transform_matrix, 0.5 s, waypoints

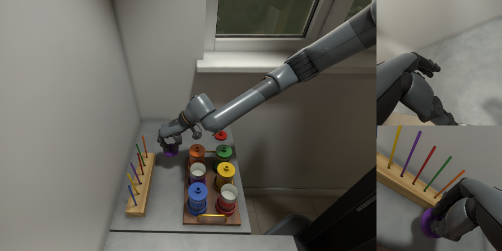R 486 -538 114, 2 -1 -100, 81 -58 3, 9, tips 17 33 123, 24 57 125, 6 60 124, -13 42 57. L 429 85 303, 0 0 -100, -100 0 0, 96, tips 17 13 122, 29 -106 123, 6 -107 125, -18 -107 121. Base. Camera 661 -81 686, -35 -64 -69, -87 49 -1
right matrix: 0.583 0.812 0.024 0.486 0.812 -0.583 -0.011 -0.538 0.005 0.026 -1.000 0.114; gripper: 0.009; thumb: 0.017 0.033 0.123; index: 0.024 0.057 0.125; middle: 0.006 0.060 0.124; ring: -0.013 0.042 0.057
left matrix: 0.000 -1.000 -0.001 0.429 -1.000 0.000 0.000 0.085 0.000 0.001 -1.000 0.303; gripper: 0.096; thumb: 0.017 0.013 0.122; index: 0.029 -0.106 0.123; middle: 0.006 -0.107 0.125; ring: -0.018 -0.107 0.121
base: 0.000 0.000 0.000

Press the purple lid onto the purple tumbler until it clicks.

right matrix: 0.576 0.817 0.015 0.478 0.817 -0.576 -0.012 -0.443 -0.001 0.019 -1.000 0.179; gripper: 0.000; thumb: 0.019 0.044 0.120; index: 0.023 0.050 0.123; middle: 0.006 0.054 0.122; ring: -0.013 0.043 0.056
left matrix: 0.000 -1.000 0.000 0.430 -1.000 0.000 0.000 0.085 0.000 0.000 -1.000 0.303
